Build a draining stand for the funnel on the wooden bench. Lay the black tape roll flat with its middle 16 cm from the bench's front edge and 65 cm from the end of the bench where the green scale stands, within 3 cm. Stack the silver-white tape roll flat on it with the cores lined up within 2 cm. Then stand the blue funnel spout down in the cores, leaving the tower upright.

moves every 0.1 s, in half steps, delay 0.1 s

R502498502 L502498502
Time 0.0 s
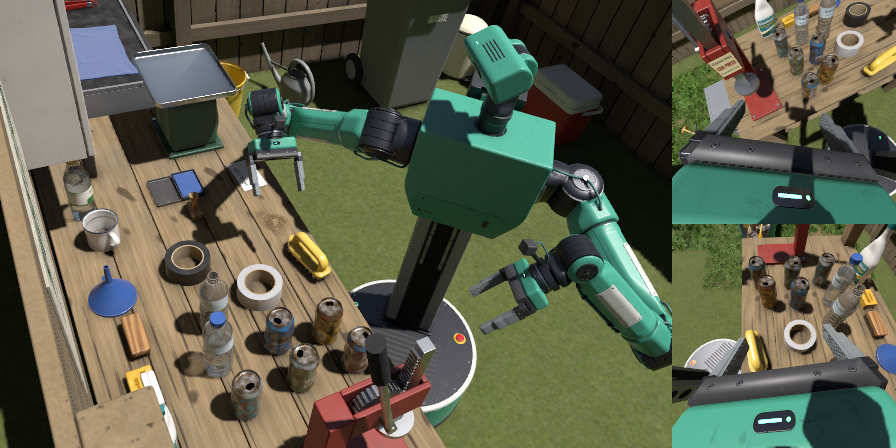C546 R497751507525564427413482455110e496779615 L600736420427567486508528596110e713757425

R504494503 L504496503
R504488501e498488500 L504488501e500492500
R502478500e500478500 L504478501e500480500
R502468502e500468500 L502470502e500470500
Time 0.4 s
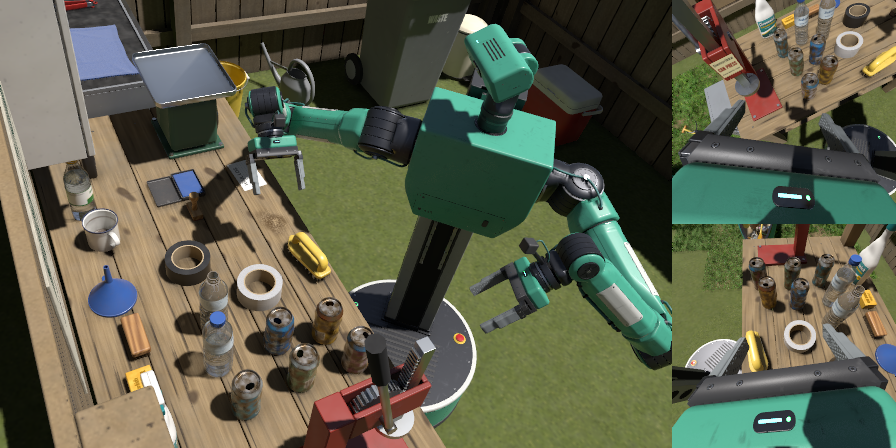C546 R497750507525564427413482455110e496778615 L600735420428567486508528596110e713756425

R504460503e498462500 L502462502e500464500
R504452503e494456497 L504452503e498456498
R502448500e492454497 L504448501e496454497
R502450500e494454497 L502450500e498456498
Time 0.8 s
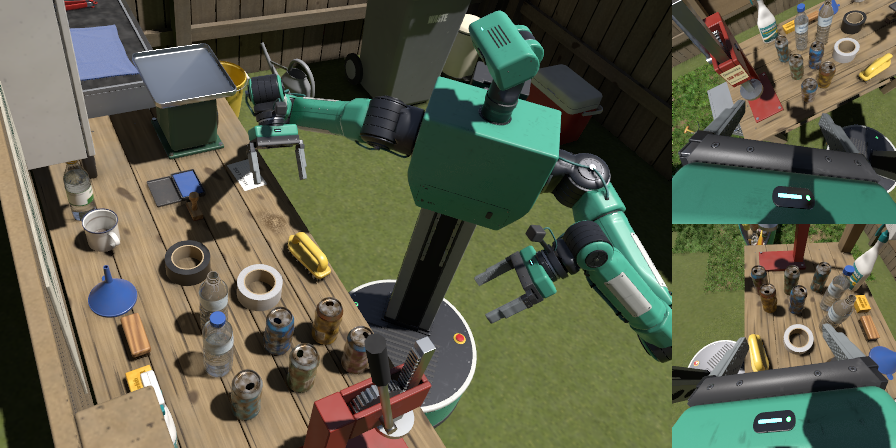C546 R497740507525563427413482455110e496770615 L600725420428567486508528596110e713748425

R502454502e496456499 L502452502e498456500
R504458503e500460500 L504458503e500462500
R504460503e500458500 L504460503e502462502
R502458502e500458500 L504458503e502460500
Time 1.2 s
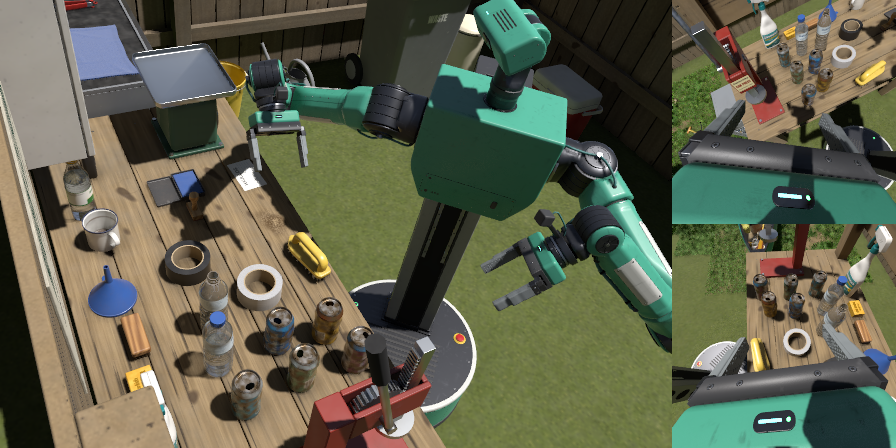C546 R497731507525563427413482455110e495760614 L600716420428567486508528596110e712738424

R502456502e498456500 L504456501e500458500
R504458501e498458500 L502458500e500460500
R504458501e498458500 L502458502e500462500
R502460502e500460500 L504460503e500462500
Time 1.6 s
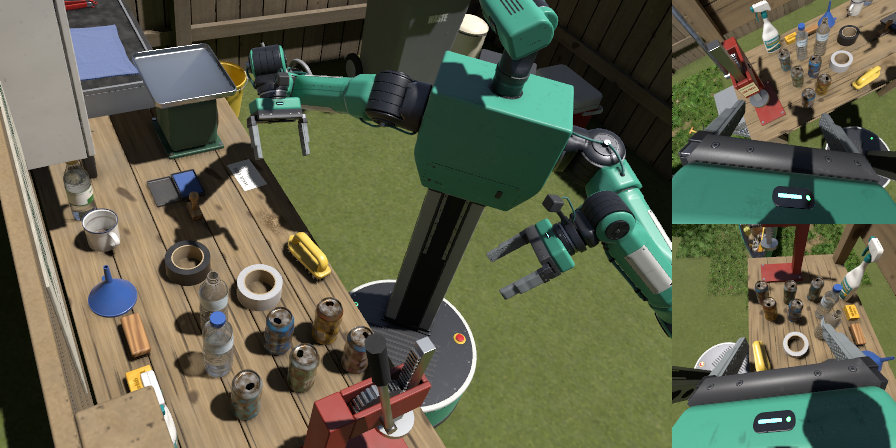C546 R497722507525564427413482455110e495751614 L600706420428567486508528596110e712729424

R502458502e498460500 L504460503e500462500
R504460503e498460500 L504462503e500464500
R504462501e500462500 L502462500e500464500
R504458501e498460498 L502458500e500462500
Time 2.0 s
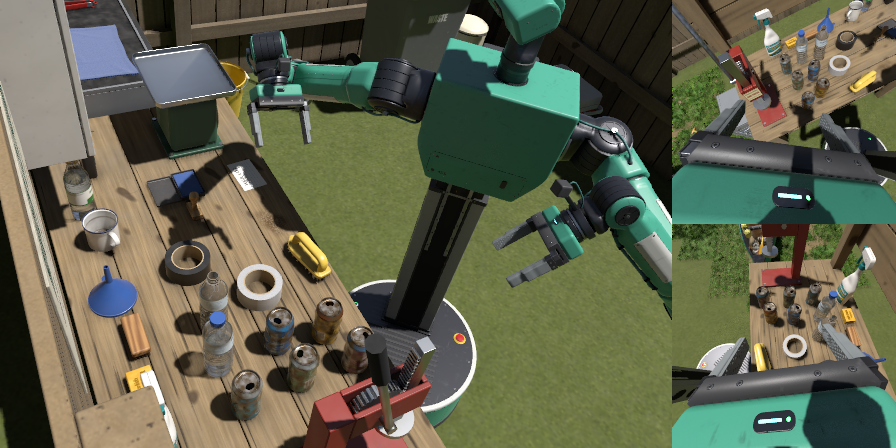C546 R497713507525564427413482455110e495742615 L600698420428567486508528596110e712720424

R502454502e498456500 L504456503e500458500
R502456502e498456500 L504456503e500458500
R504460503e500458500 L504458503e500460500
R504458503e498458500 L504458503e500460500
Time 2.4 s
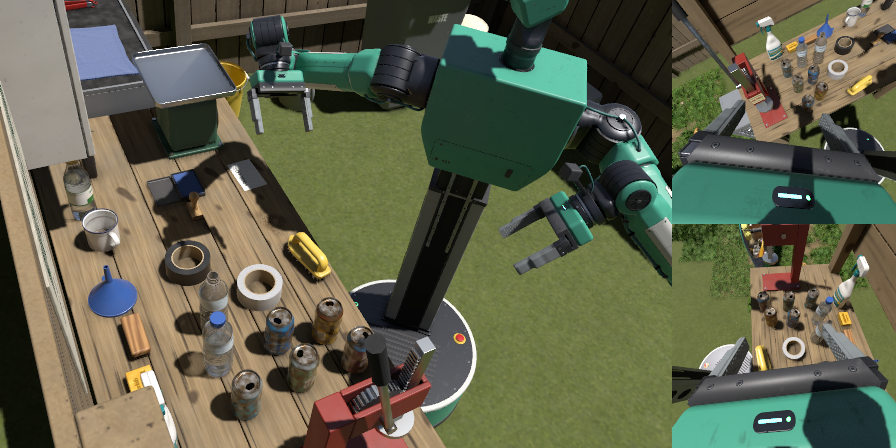C546 R497704507525564427413482455110e495733614 L600689420428567486508528596110e712711425

R504458503e498460500 L504460503e500462500
R504462501e500462500 L502464500e500466502
R504470501e508464503 L502470500e503470505
R502480502e506474503 L504480503e504478503
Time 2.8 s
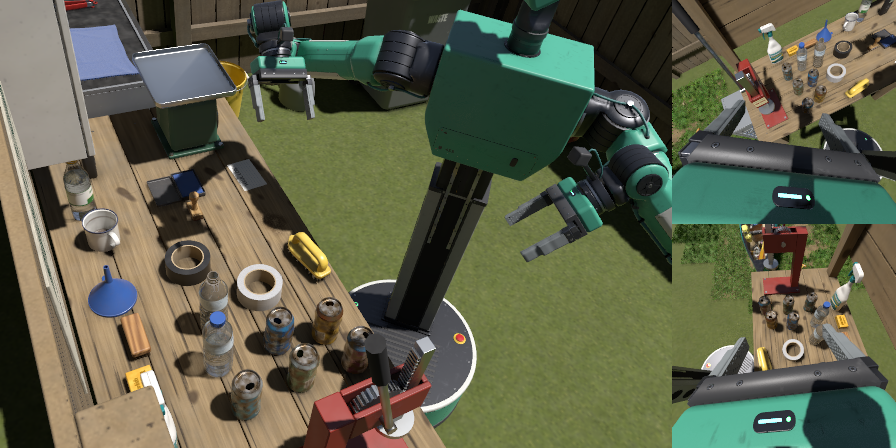C546 R497696507525564427413482455110e495724615 L600681420427567486508528596110e712703425

R504490503e502488502
L504496503
hold
hold
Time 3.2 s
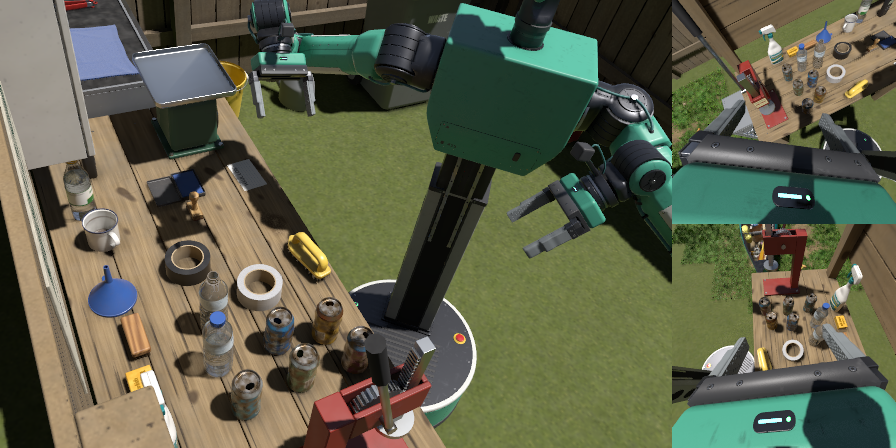C546 R497694507525564427413482455110e497721615 L600679420427567486508528596110e713700425

hold
R480504500500506500460
R456516498500512498460
R436536497499518496460
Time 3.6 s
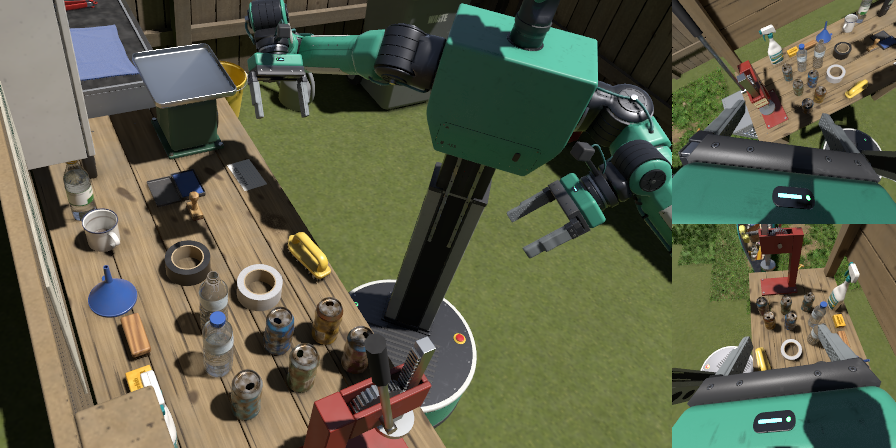C546 R494695507523563426411482458087e497721615 L600679420427567486508528596110e713700425

R425556497499522496474
R423572497501524496500
R427580497501526496500
R434584496501526496500
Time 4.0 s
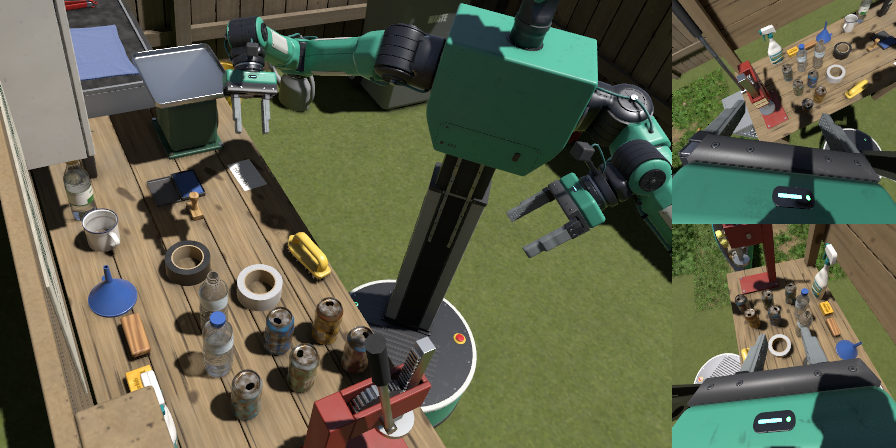C546 R477709506513563423405486473050e502725618 L600679420428567486508528596110e713700425

R436586497500526498500
R437588499498526498500
R439590499499526496500e524522502
R443592498501526496500e518520499
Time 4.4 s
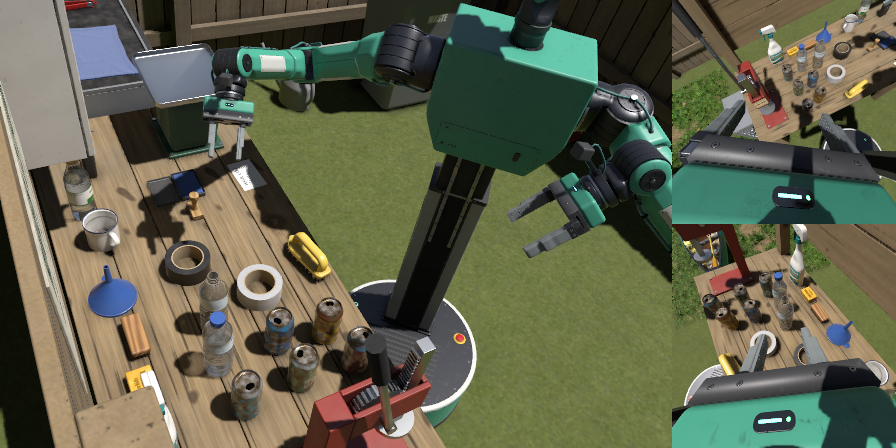C546 R463729505500562422401490491050e509731619 L600679420428567486508528596110e713700425

R445594498501526496500e518524491
R449594499501526496500e521530487
R451594499499526496500e519532483
R455598500499526496500
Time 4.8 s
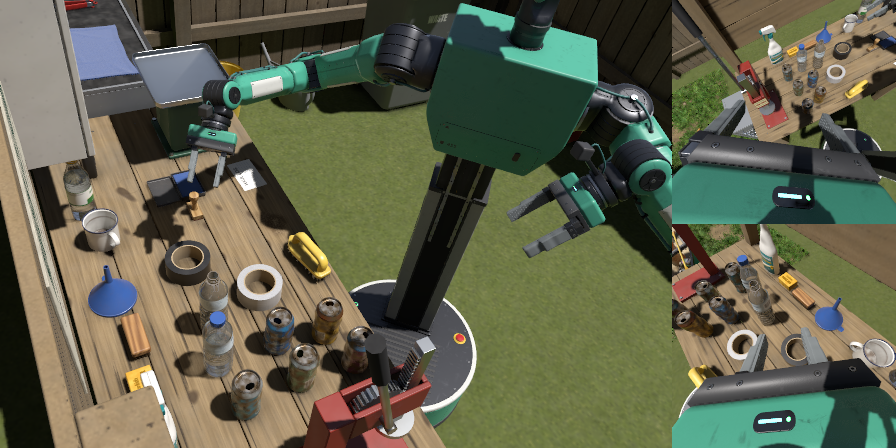C546 R449753504486562423401494513050e515738617 L600679420428567486508528596110e713700425

R459600501501526496500
R464600500501526496500
R467600500501526496500
R469598501501526496500e520540465
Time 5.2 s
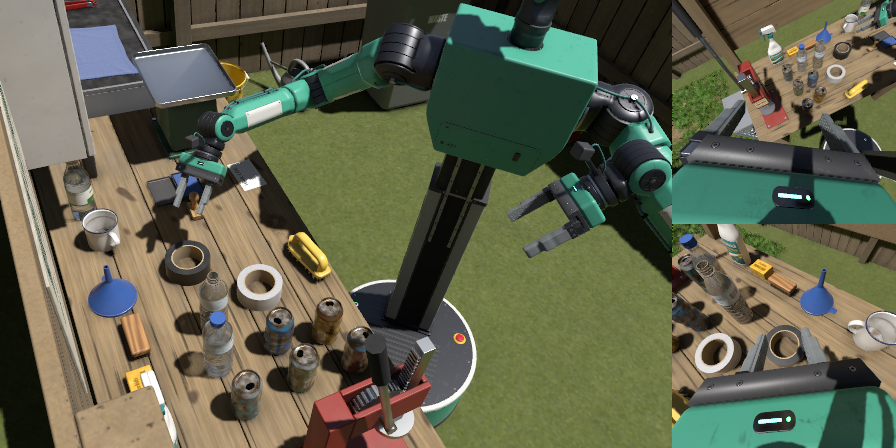C546 R441774503475563427405497530050e518745612 L600679420428567486508528596110e713700425

R472594497500524498500e517538462
R479574494500518498500
R487550494500512498500
R494524497500506500500
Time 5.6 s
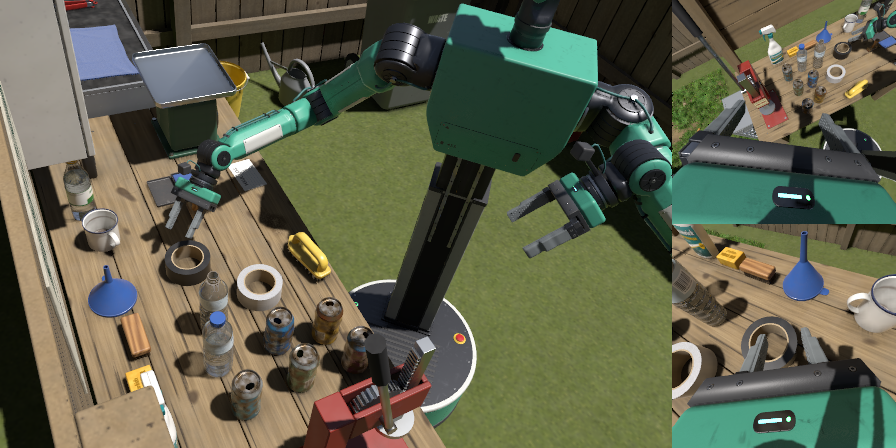C546 R435792502466564431410500544050e522753604 L600679420428567486508528596110e713700425

R500504500500504500500
R502496502
R502496502500500500500
hold
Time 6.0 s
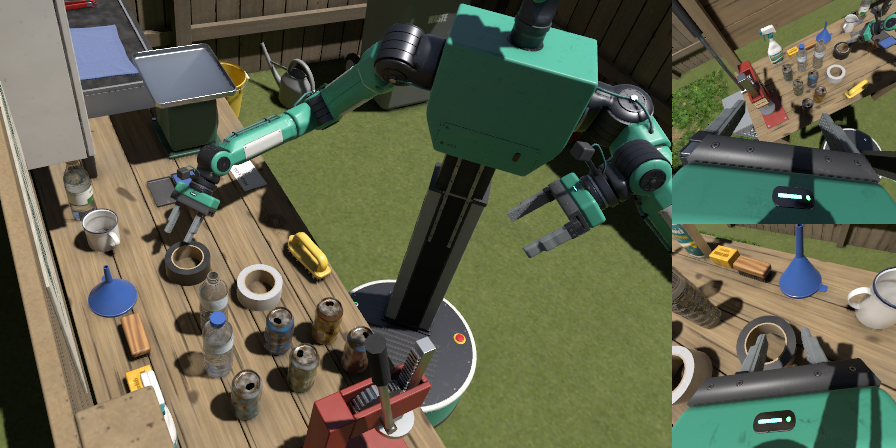C546 R435795502465564432411500546050e523755602 L600679420427567486508528596110e713700425

R502500500
R496514497
R493530495
R492540490
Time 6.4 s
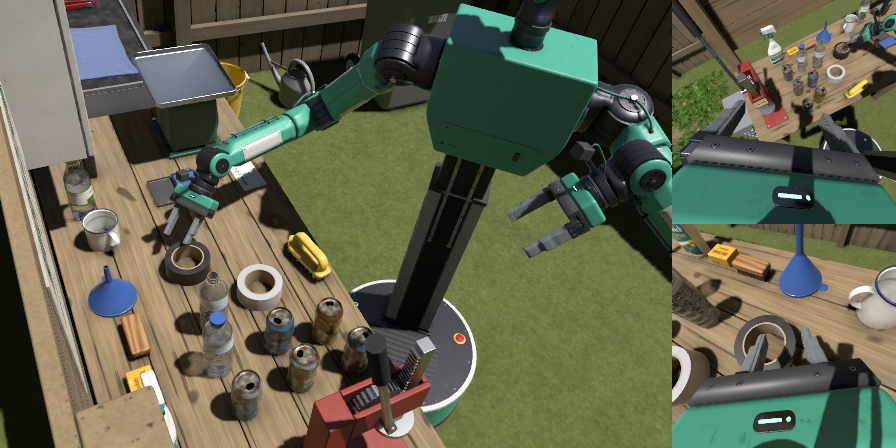C546 R434797501465564432411500546050e523755601 L600679420427567486508528596110e713700425

R492542486
R492538486
R494530489500500500460
R497516495500500500460
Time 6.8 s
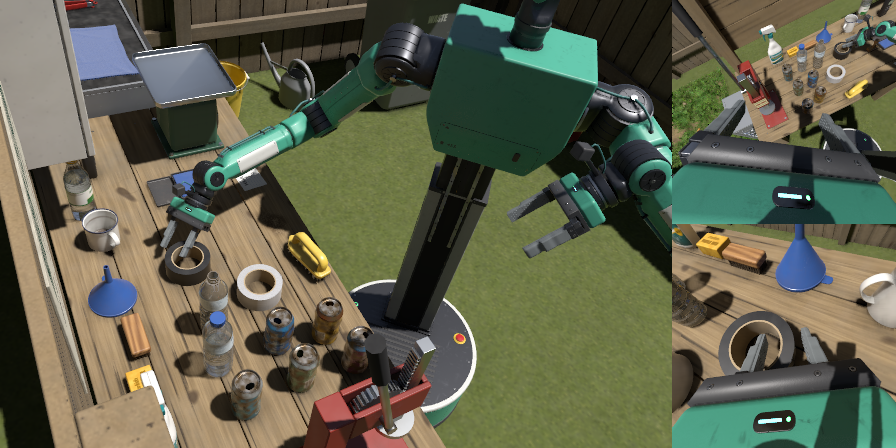C546 R432806498465564432411500546050e522758596 L600679420428567486508528596110e713700425

R500506498500500500460
hold
hold
hold
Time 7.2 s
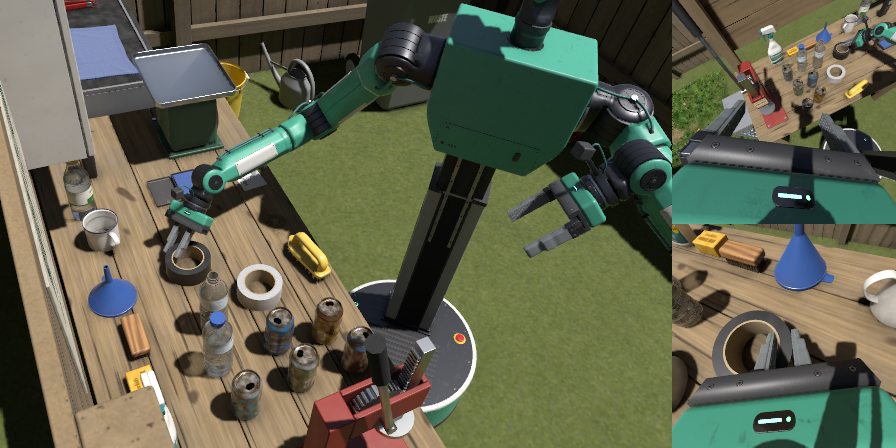C546 R431808497465564432411500546022e521758594 L600679420427567486508528596110e713700425

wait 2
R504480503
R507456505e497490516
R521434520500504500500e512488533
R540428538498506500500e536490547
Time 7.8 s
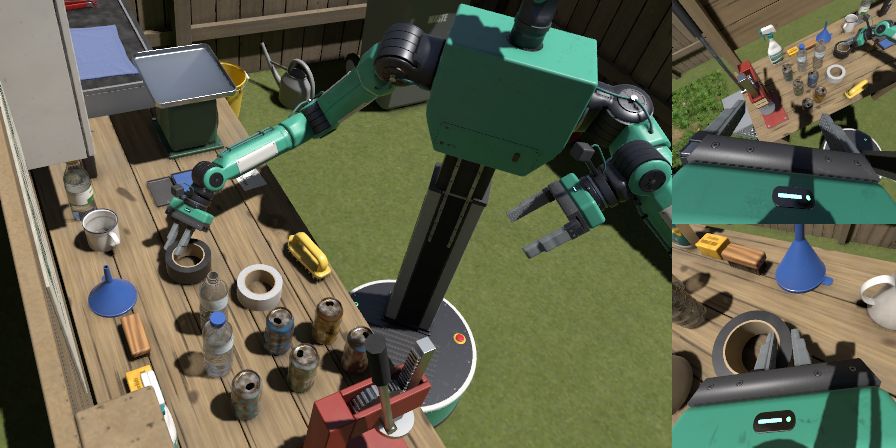C546 R432804498465565432411500546022e521757596 L600679420428567486508528596110e713700425

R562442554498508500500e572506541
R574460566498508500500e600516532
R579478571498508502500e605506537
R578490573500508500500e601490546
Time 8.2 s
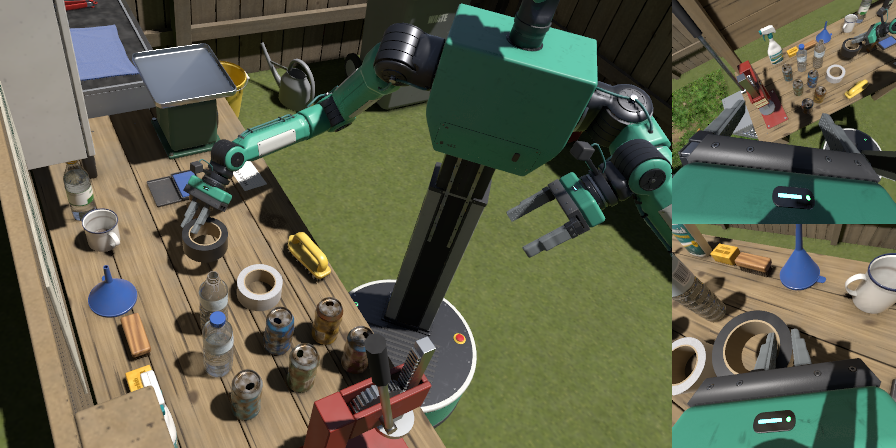C546 R443792509461565434414500551022e536758605 L600679420428567486508528596110e713700425

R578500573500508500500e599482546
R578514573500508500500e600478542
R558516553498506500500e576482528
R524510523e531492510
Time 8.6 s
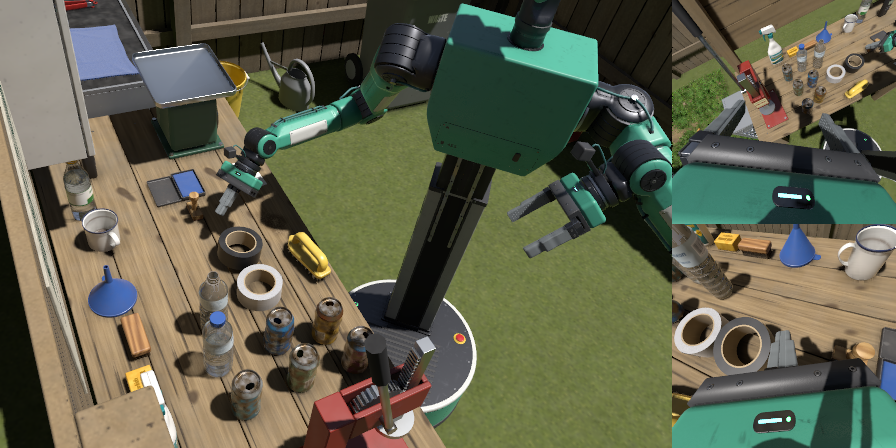C546 R461792525457564437417500556000e559754615 L600679420427567486508528596110e713700425

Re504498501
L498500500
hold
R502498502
